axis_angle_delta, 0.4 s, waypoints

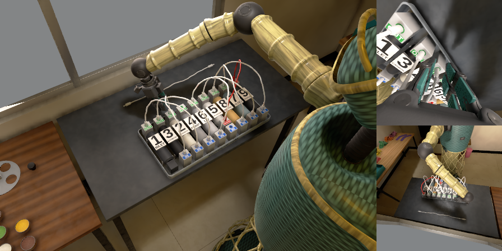R 791 -187 132, -33 -12 -94, 36 -93 0, 27. Base. Camera 138 497 1295, 34 -47 -82, -80 -61 2

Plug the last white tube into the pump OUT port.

position: 8.4 2.6 5.9; rotation: 0.36 -0.93 0.02 21.6; gripper: 3.4
base: 0.0 0.0 0.0
